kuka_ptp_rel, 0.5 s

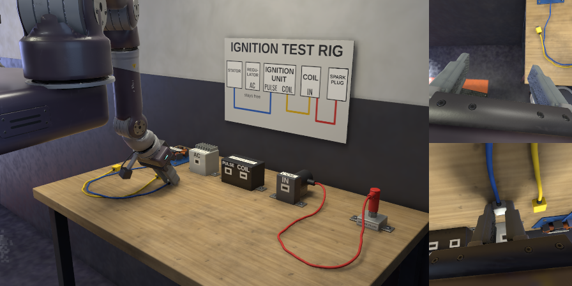R joints -29 61 42 72 38 -32 -5, 492 -32 22, 59 -5 -81, 9 100 0, 19. L joints 61 0 35 141 115 41 -18, 297 349 300, 68 2 -73, -27 -92 -28, 94. Torso joints 888. Base. Camera -368 -706 437, 82 50 -28, 52 -85 -1

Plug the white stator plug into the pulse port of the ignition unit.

R: PTP_REL {A1 1.26, A2 -5.07, A3 1.01, A4 4.00, A5 -0.55, A6 0.11, A7 -0.21}
R: GRIP(0.3)
L: PTP_REL {A1 0.07, A2 -0.05, A3 0.00, A4 0.07, A5 -0.05, A6 0.03, A7 -0.03}
